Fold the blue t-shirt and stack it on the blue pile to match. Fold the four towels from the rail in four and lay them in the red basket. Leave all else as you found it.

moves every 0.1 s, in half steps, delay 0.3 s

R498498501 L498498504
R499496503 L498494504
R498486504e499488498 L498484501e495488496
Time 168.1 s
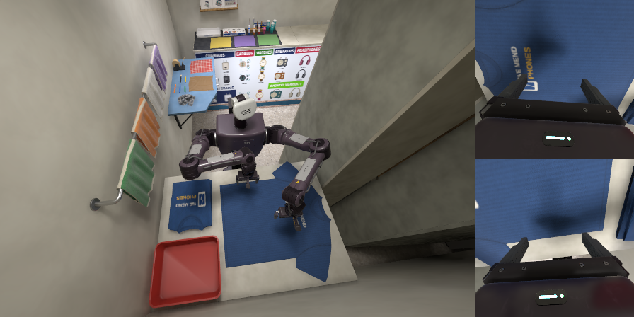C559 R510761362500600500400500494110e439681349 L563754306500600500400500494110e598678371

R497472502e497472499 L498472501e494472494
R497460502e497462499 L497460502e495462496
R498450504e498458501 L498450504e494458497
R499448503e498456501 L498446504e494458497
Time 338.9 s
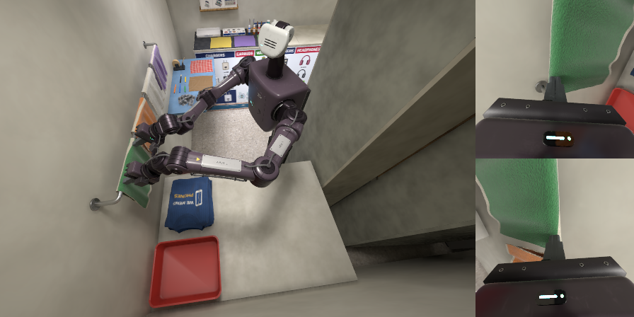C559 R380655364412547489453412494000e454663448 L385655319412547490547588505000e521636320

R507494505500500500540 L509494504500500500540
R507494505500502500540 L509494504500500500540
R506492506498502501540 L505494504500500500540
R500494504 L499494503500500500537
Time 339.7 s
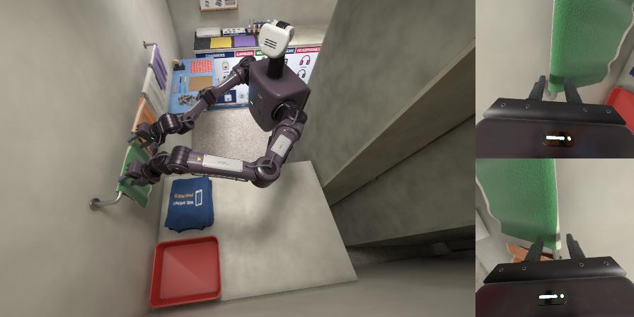C559 R381654364412547490453412495046e454663448 L386654318412547490547588505045e522636319

R488504502 L488504502
R489502501 L488502502
R493502504 L492498502
R493502504 L495496503
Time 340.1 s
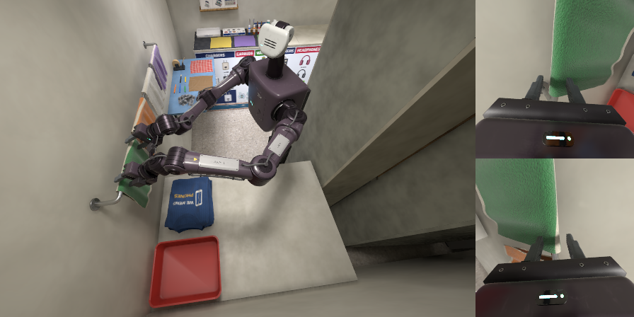C559 R378655364412547490453412495046e454663447 L383655318412547490547588505046e519636321

R494502506 L496492505
R496500505 L498492504
R496502505 L497496502
R495500503 L493500504
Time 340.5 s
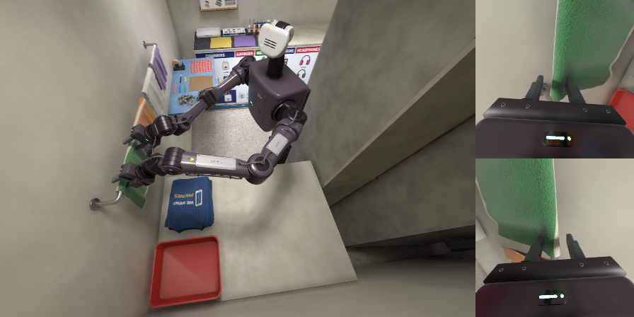C559 R375656363412547490453412495046e455662446 L381655318412547490547588505046e517636323

R495498503 L493500504
R494494506 L493500504
R494494506 L493500504
R496494505 L493500504
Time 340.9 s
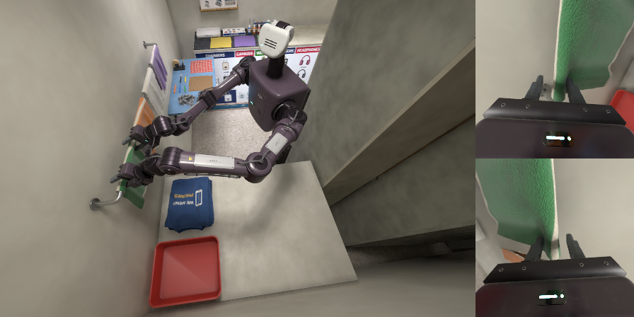C559 R374657363412547490453412495046e455662446 L379655317413548490547588505046e515635324

R496496505 L493500504
R493498504 L493500504
R493500504 L495500503
R493502504 L495500503
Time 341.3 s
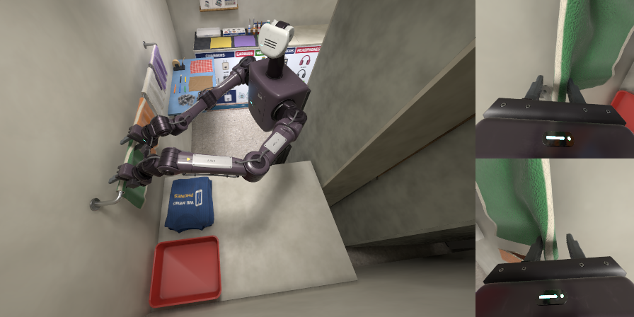C559 R372656363412547490453412495047e455662445 L377656317413548490547588505047e513636325

L496500505
R498498505
hold
hold
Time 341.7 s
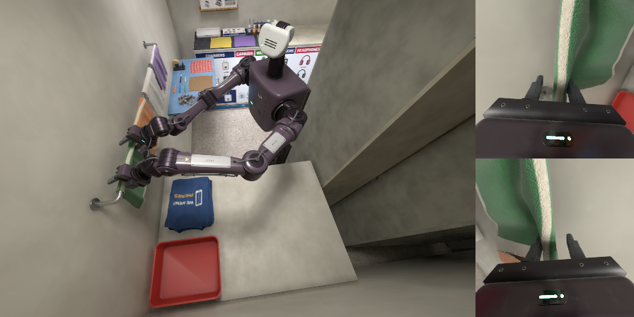C559 R371657363412547490453412495047e456661444 L376657317413548490547588505047e512636326

hold
hold
hold
hold
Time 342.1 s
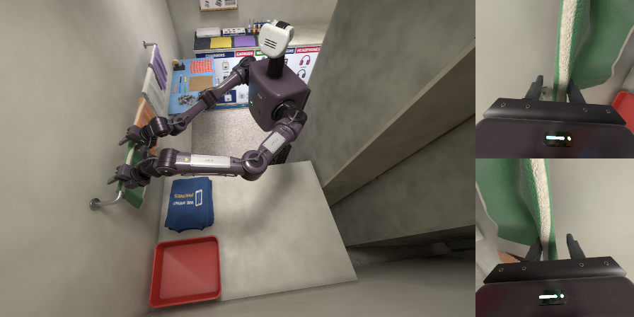C559 R371657363412547490453412495047e456661444 L376657317413548490547588505047e512636326

hold
hold
hold
hold
R504504507
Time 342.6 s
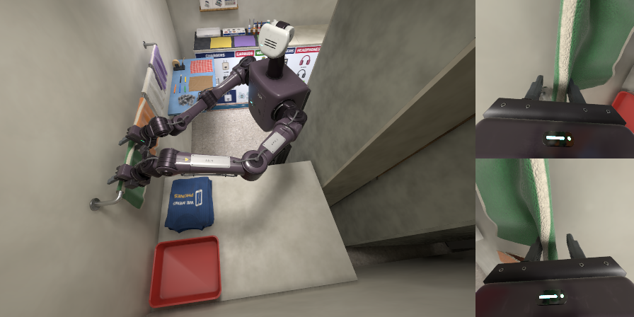C559 R371657363412547490453412495047e456661444 L376657317413547490547588505047e512636326

R508510507 L503496505
R510514506 L505498504
R510516506 L506502506
R511514507 L507506505
R510512506 L507508505
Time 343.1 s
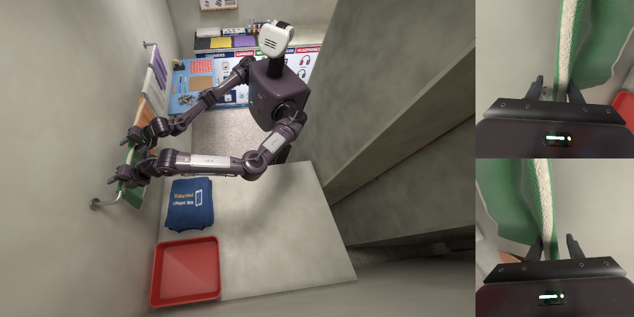C559 R371658363412547490453412495046e456662445 L376657317413547490547588505047e512636326

R505508504 L506508503
R500504504 L506506503
R498502505 L505504504
R496502505500500500497
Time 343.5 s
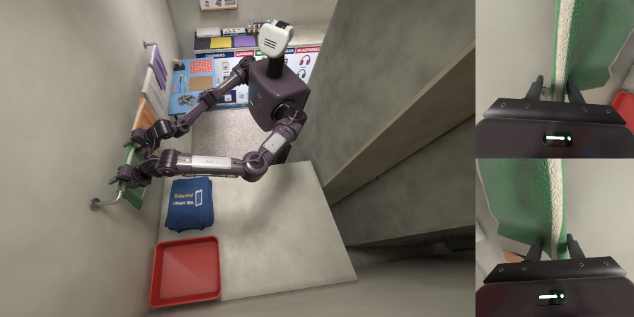C559 R373662363412547490453412495046e456664446 L376658317412547490547588505046e513637325

R496502505500500500509
R498500504 L500498504
R496496505
R496490505
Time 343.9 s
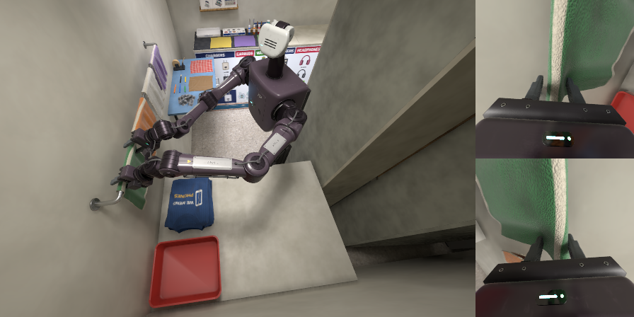C559 R372663363412547490454412495047e456665446 L377660317412547490547588505046e513637325

R496488505 L502498503
R498486504
R500488504 L502498503
L503498505
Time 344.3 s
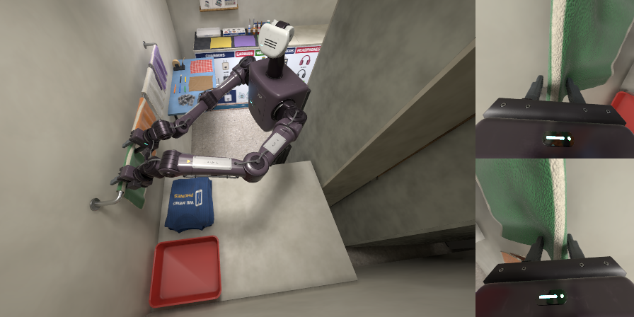C559 R371662363412547490453412495045e456664445 L377660317412547490547588505046e513637325

hold
R503498505500500500496 L503498505500500500496
L502498503
hold
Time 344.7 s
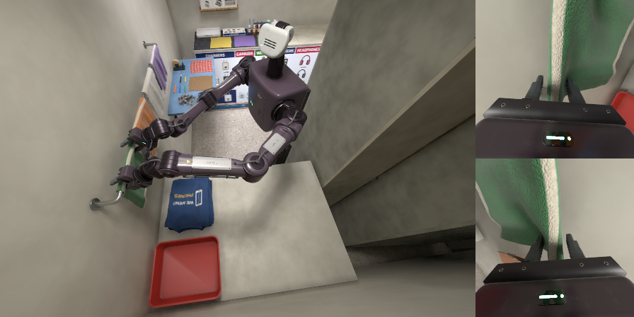C559 R370660363412547490453412495046e456663445 L377660317412547490547588505046e513637325

hold
R503498505500500500496
R503498505500500500496 L503498505498500501496
R503496505498500501496
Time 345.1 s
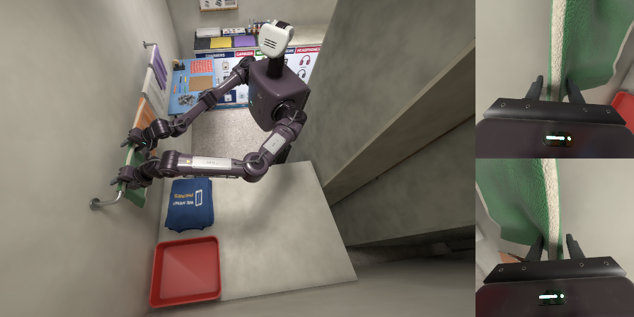C559 R370661363412547490453412495043e456663445 L377660317412547490547588505046e513637325

R501496506498500501496 L504498502500500500496
R501498506500500500496
R502498503500500500496 L503498505500500500496
R502498503500500500496
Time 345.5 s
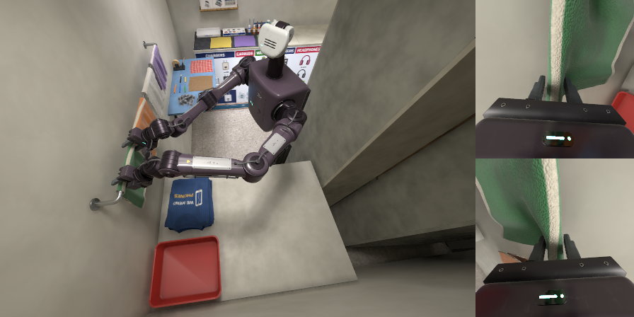C559 R370660363412547490453412495036e456663445 L376660317412547490547588505038e513638325

R503498505500500500496 L503498505500500500496
R503498505500500500496
R501498506500500500496 L502498503500500500496
R501498506500500500496
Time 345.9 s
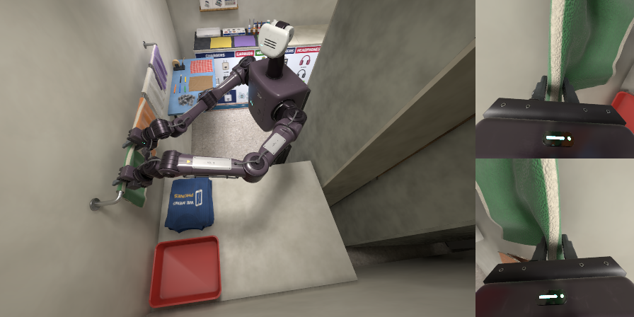C559 R370660363412547490453412495028e456663445 L377660317412547490547588505030e513638325

L503498505500500500496
R501498506498500501496
L502498503500500500496
R503498505500500500505
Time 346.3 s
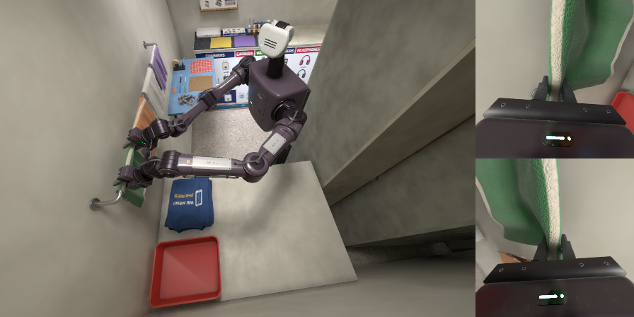C559 R370661363412547490453412494023e456663445 L377660317412547490547588505024e513638325

hold
hold
hold
R506496506 L505496504
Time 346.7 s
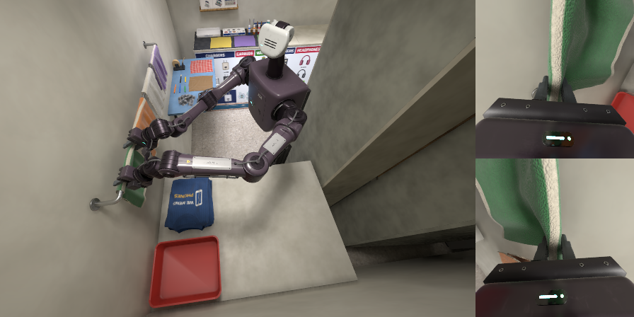C559 R370661363412547490453412495023e456663445 L377660317412547490547588505023e513638325

R508494507 L509494504
R513490507 L512492505
R517488509 L515492506
R520488507 L517490506498498501505
R521486509 L518488508
R523486508 L518490508
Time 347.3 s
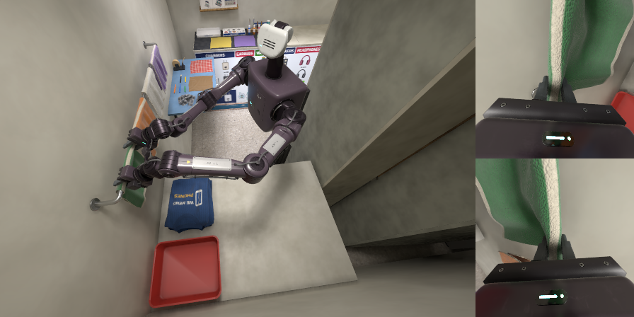C559 R370660363413547490453412494023e456663445 L377660317413547490547588505023e514638324

R520486507 L516490507
R519488505 L515490506
R521488504 L517490506
R522486506 L520488507
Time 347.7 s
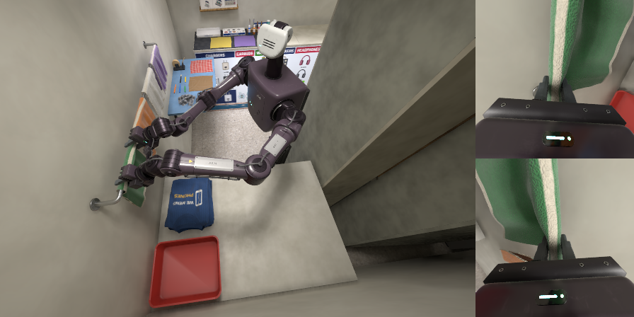C559 R372659363412547490453412494023e455663446 L379659318412547489547588505023e516637323

R524486505 L522488506
R524484505 L522488506
R521486504 L520490507
L512494505
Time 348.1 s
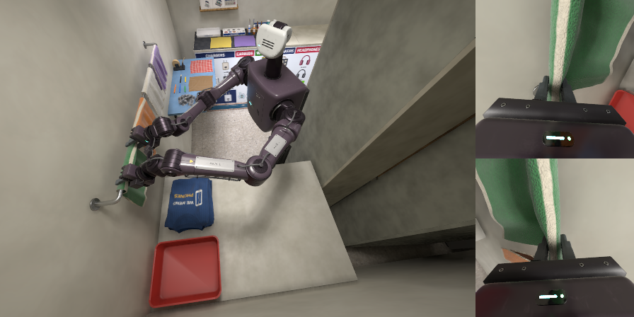C559 R374658363413547490453412494023e455663447 L380658318412547489547588505023e517637322

hold
R506496503 L502498503500500500505
R498498505500500500505 L498502504500500500505
R493502504500500500505
